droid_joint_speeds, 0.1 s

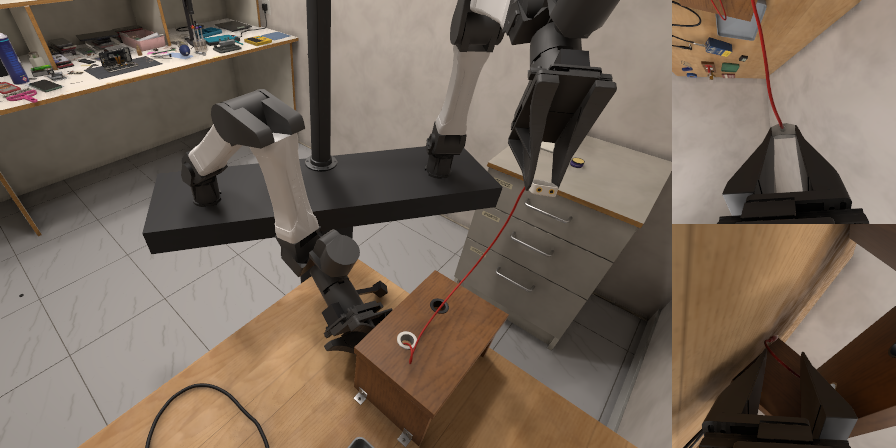R joints 35 48 117 -56 106 66, 528 15 34, 90 29 -32, 11 56 82, 41. L joints 13 6 82 25 77 -6, 537 156 378, 82 -42 -38, 46 89 0, 25. Camera 842 -162 622, -74 17 -65, 22 98 1

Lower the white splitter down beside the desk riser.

[-0.01, 0.00, -0.04, 0.09, -0.01, 0.00, 0.50, 0.00, 0.00, 0.00, 0.00, 0.00, 0.00, 0.68]
